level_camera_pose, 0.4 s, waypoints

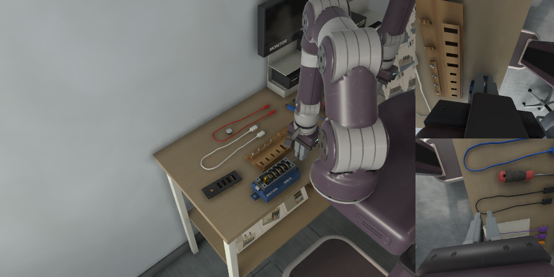R 485 817 921, 0 100 -1, -60 1 80, 12. L 214 884 728, 0 100 0, 60 0 -80, 9. Base. Camera 940, -8 73 68, 99 11 0
R621704480500600499440501580012 L553721432500600500560500420009 B500500500

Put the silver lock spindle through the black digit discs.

L551721430500600501560501420000
